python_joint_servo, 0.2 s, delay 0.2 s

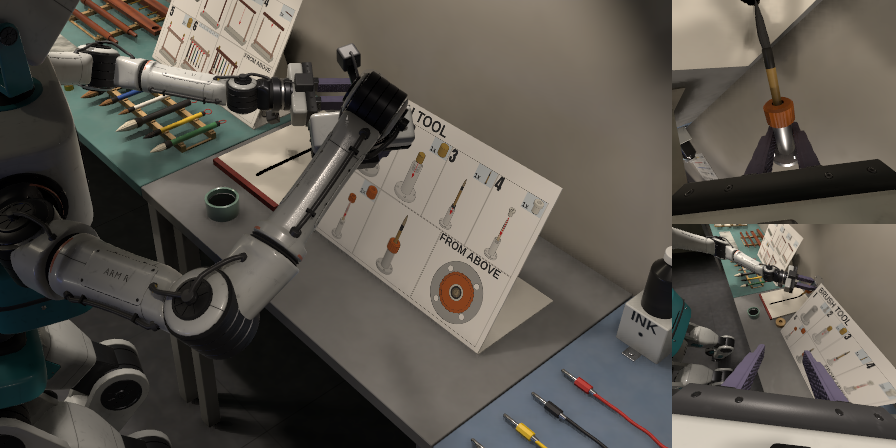R joints 104 61 -72 84 125 -91 139, 493 -243 341, 16 65 -74, 97 -24 0, 70. L joints 55 41 -66 84 -24 -22 72, 747 188 150, 96 -28 -7, 29 91 31, 29. Torso joints 247. Camera 51 -1197 1075, 32 71 -63, 91 -41 0
right.servo_j([1.815, 1.063, -1.252, 1.468, 2.188, -1.588, 2.420])
right.gripper.move(0.070)
left.servo_j([0.953, 0.718, -1.156, 1.473, -0.416, -0.390, 1.253])
left.gripper.move(0.029)
torso.move(0.247)

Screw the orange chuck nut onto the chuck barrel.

right.servo_j([1.814, 1.064, -1.252, 1.469, 2.188, -1.587, 2.420])
left.servo_j([1.015, 0.714, -1.191, 1.438, -0.363, -0.375, 1.240])
left.gripper.move(0.000)
